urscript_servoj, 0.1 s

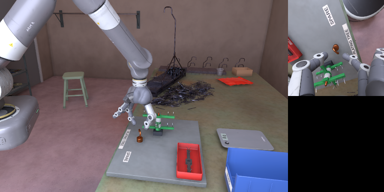R joints 5 34 21 108 -30 48 -117, 570 105 111, 0 -1 -100, -64 77 0, 45, tips 0 -38 176, 30 121 160, 0 30 178, -30 125 157. Torso joints 672. Base. Camera 384 -762 574, 22 91 -36, 97 -23 1
servoj([0.0841, 0.5887, 0.3578, 1.8870, -0.5262, 0.8397, -2.0366])
rq_move(180)
set_thumb([0.000, -0.038, 0.176])
set_index([0.030, 0.121, 0.160])
set_middle([0.000, 0.030, 0.178])
set_ring([-0.030, 0.125, 0.157])
set_torso([0.672])
set_base([0.000, 0.000, 0.0000])

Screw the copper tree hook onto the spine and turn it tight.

servoj([0.0630, 0.6021, 0.3312, 1.8909, -0.5106, 0.8130, -2.0350])
rq_move(182)
set_thumb([0.000, -0.035, 0.176])
set_index([0.030, 0.124, 0.157])
set_middle([0.000, 0.032, 0.178])
set_base([0.000, 0.000, 0.0004])
